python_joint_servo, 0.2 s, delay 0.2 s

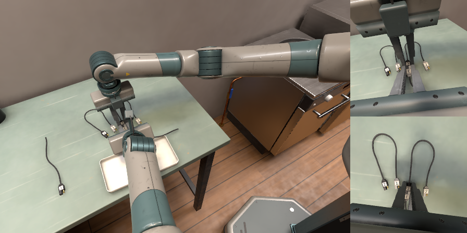R joints 65 26 -49 65 -126 104 84, 757 -292 24, 2 -3 -100, -85 -53 0, 16. L joints 78 1 -101 70 -122 23 29, 738 -261 27, 41 -70 -58, -86 -51 0, 16. Torso joints 702. Camera 515 199 658, 5 -64 -77, -100 -6 -2
right.servo_j([1.137, 0.451, -0.855, 1.132, -2.203, 1.821, 1.461])
right.gripper.move(0.016)
left.servo_j([1.365, 0.018, -1.771, 1.214, -2.124, 0.403, 0.505])
left.gripper.move(0.016)
torso.move(0.702)

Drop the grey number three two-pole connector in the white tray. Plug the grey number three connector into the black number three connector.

right.servo_j([1.143, 0.444, -0.849, 1.100, -2.177, 1.821, 1.433])
right.gripper.move(0.000)
left.servo_j([1.344, 0.041, -1.744, 1.246, -2.190, 0.407, 0.534])
left.gripper.move(0.000)
